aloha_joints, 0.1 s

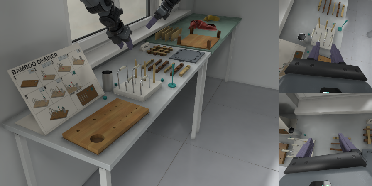R joints 53 95 -95 109 -9 -7 -97, 429 -499 1104, 63 14 -77, 21 -98 0, 84. L joints 88 15 -127 108 -13 -12 -96, 364 -106 1097, 5 -64 -77, -100 -7 0, 38. Torso joints 673. Base. Camera -256 928 1483, 42 -78 -46, -88 -47 0
[1.528, 0.257, -2.218, 1.881, -0.231, -0.214, -1.669, 0.40, 0.925, 1.653, -1.658, 1.904, -0.152, -0.114, -1.700, 0.89, 0.673, 0.000, 0.000, 0.000]

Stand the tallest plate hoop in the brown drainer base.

[1.540, 0.260, -2.213, 1.893, -0.238, -0.215, -1.659, 0.40, 0.959, 1.665, -1.672, 1.914, -0.171, -0.113, -1.698, 0.89, 0.646, 0.000, 0.000, 0.000]
